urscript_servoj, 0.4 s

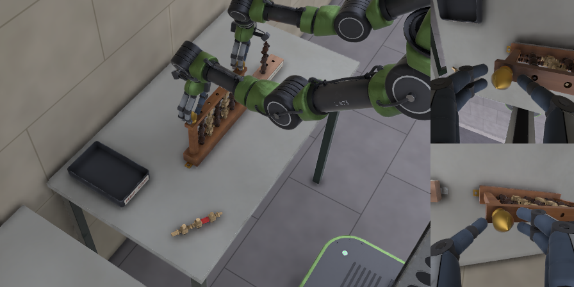R joints -8 42 43 -24 -83 -92, 694 -141 223, -6 27 -96, -22 94 27, 42, tips 0 -30 146, 12 29 147, -12 29 147. L joints -7 41 45 24 -83 95, 691 139 224, 0 28 -96, 1 -96 -28, 41, tips 0 30 146, 12 -28 146, -12 -29 146. Torso joints 842. Base. Camera 9 1022 1481, 35 -52 -78, -83 -56 0
servoj([-0.1407, 0.7272, 0.7508, -0.4223, -1.4482, -1.6144]) # right
rq_move(171) # right
set_thumb([0.000, -0.030, 0.146]) # right
set_index([0.012, 0.029, 0.147]) # right
set_middle([-0.012, 0.029, 0.147]) # right
servoj([-0.1235, 0.7095, 0.7855, 0.4185, -1.4452, 1.6607]) # left
rq_move(172) # left
set_thumb([0.000, 0.030, 0.146]) # left
set_index([0.012, -0.028, 0.146]) # left
set_middle([-0.012, -0.029, 0.146]) # left
set_torso([0.842])
set_base([0.000, 0.000, 0.0000])

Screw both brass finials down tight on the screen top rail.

servoj([-0.1380, 0.6954, 0.8077, -0.1996, -1.1132, -2.6492]) # right
rq_move(194) # right
set_thumb([0.000, -0.021, 0.146]) # right
set_index([0.012, 0.021, 0.147]) # right
set_middle([-0.012, 0.021, 0.147]) # right
servoj([-0.1264, 0.6875, 0.8253, 0.1853, -1.1199, 2.6895]) # left
rq_move(191) # left
set_thumb([0.000, 0.022, 0.146]) # left
set_index([0.012, -0.021, 0.146]) # left
set_middle([-0.012, -0.022, 0.146]) # left
set_base([0.000, 0.000, 0.0004])
